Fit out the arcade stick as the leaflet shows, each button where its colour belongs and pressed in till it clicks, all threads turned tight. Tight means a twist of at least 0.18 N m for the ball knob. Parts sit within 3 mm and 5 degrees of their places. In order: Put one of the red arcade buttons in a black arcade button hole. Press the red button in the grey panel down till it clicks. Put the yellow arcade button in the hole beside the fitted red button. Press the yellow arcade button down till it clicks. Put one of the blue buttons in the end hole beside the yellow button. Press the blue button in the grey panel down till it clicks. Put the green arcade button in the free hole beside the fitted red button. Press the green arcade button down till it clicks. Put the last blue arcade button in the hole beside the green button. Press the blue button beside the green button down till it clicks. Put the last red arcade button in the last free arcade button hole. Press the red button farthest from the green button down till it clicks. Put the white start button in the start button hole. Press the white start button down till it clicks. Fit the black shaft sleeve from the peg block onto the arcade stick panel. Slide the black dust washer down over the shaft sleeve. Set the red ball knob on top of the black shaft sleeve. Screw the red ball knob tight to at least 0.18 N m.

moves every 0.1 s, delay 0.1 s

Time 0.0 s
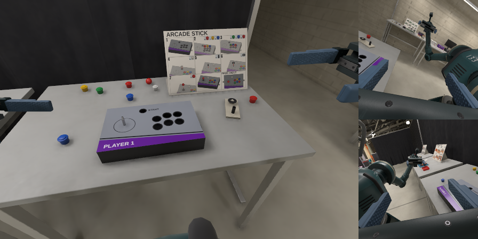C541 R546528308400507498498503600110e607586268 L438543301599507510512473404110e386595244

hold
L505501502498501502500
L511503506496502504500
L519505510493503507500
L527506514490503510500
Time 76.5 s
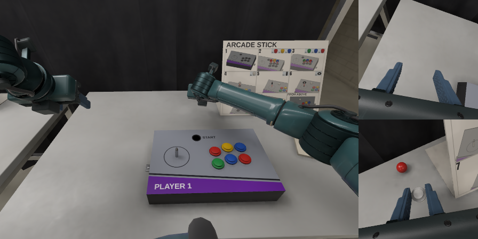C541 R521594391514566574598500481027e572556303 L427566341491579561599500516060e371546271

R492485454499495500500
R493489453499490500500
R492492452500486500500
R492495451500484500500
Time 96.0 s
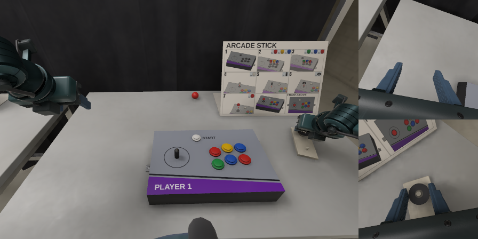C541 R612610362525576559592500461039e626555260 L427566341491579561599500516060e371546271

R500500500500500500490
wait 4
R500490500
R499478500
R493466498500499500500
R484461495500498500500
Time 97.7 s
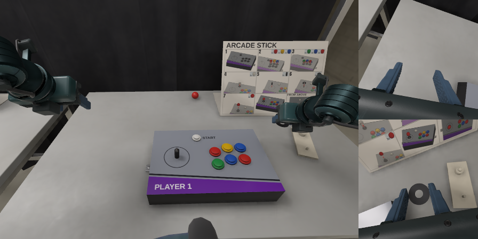C541 R574590351507576564600499490039e625550265 L427566341491579561599500516060e371546271

R448497485500488500500
R448496485500488501500
R449497485500488501500
R448497485500488500500
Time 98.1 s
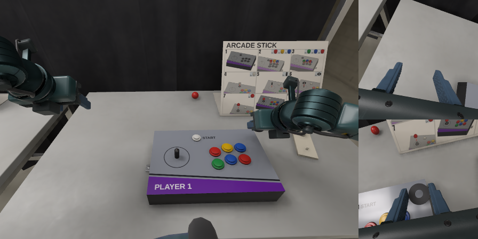C541 R551588344495576564600500508039e620551273 L427566341491579561599500516060e371546271

R448497485499489500500e479500527
R449497485499489500500e477498527
R448497484500488500500e474500527
R448497484500488500500e471501527
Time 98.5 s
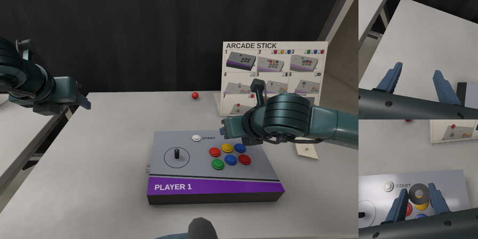C541 R525587335482577562596500528039e609552286 L427566341491579561599500516060e371546271

R449497485500488500500
R448497484500488501500
R451499485500488500500
R455502486500489500500
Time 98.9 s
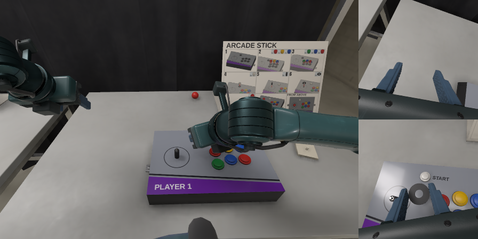C541 R506585329473577558590500543039e594552296 L427566341491579561599500516060e371546271

R471508491500490501500
R488513496500492501500
R498510499500495500500
hold
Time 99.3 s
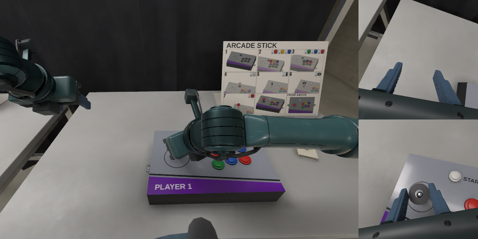C541 R495589325465577554583500555039e590555298 L427566341491579561599500516060e371546271

hold
R500500500
hold
R499502500
R499505500e499500500
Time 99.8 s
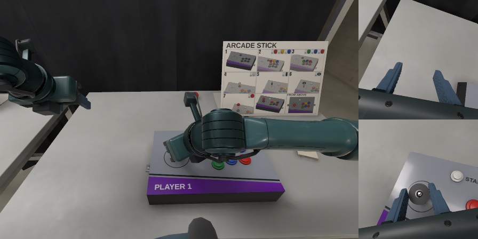C541 R495589325465577554583500555039e590555298 L427566341491579561599500516060e371546271

R499506501
R500505501
R500505500
R501506500
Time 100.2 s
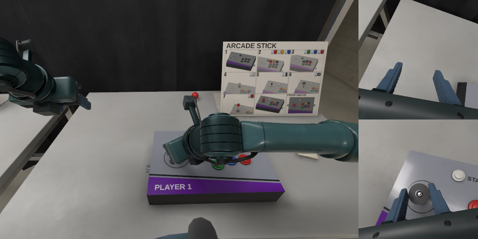C541 R495592326465577554583500555039e590556297 L427566341491579561599500516060e371546270

R501506500
R500505500
R500505500
R500506500
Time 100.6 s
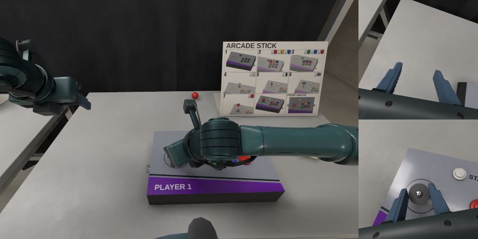C541 R495594326465577554583500555039e590558297 L427566341491579561599500516060e371546270

R500506500
R500505500
R500505500
R500506500
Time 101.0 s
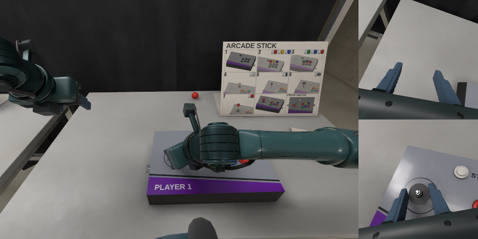C541 R495597326465577554583500555039e590559297 L427566341491579561599500516060e371546271

R500506500
R500505500
R500505500
R500505500
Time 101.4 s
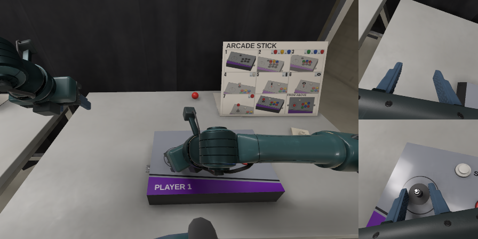C541 R495599326465577554583500555039e590561296 L427566341491579561599500516060e371546271

hold
R500500500
hold
hold
